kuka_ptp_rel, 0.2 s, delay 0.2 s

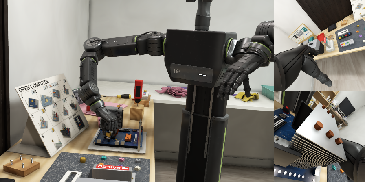R joints 72 71 -108 108 116 -49 -91, 345 -255 62, 0 1 -100, -28 96 0, 14, tips 13 21 105, 13 58 105, 5 37 62, -8 34 55, -18 34 50. L joints 132 74 -123 113 99 -56 6, 493 294 351, 0 0 -100, -87 50 0, 81, tips 13 10 103, 18 -89 104, 3 -90 105, -11 -90 102, -24 -88 86. Torso joints 748. Base. Camera 1341 517 513, -82 -53 -20, -55 83 6

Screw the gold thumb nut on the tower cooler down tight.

R: GRIP(5.0)
R: SET_thumb({thumb_x -5.6, thumb_y 5.9, thumb_z -0.9})
R: SET_index({index_x 5.2, index_y -5.4, index_z 0.1})
